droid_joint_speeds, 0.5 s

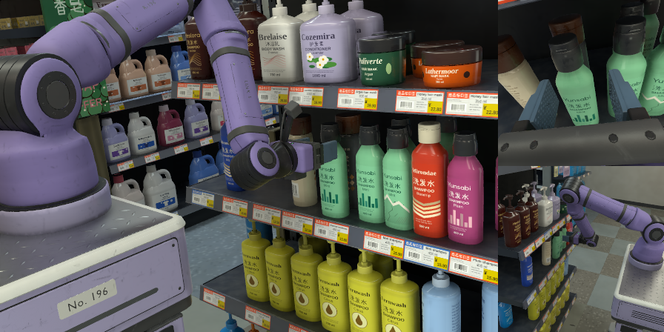R joints -14 67 -35 135 -3 -105 30, 766 -199 943, 100 0 -6, 0 -100 0, 63. Camera -150 -972 1251, 65 71 -27, 71 -69 -10

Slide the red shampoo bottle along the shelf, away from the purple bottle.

[0.37, 0.11, -0.25, -0.25, -0.30, -0.18, 0.18, 0.38]
